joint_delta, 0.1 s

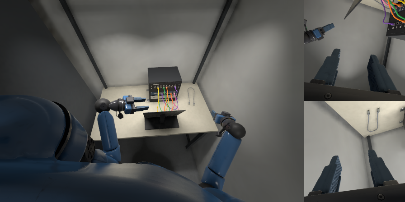R joints 14 0 118 15 -68 -17, 578 -287 269, 78 5 -62, -7 100 -1, 50. L joints 30 -8 138 70 -98 -50, 424 174 387, 56 -75 -35, 80 60 0, 50. Torso joints 829. Base. Camera 100 23 906, 56 19 -81, 32 -95 0

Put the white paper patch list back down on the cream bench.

done
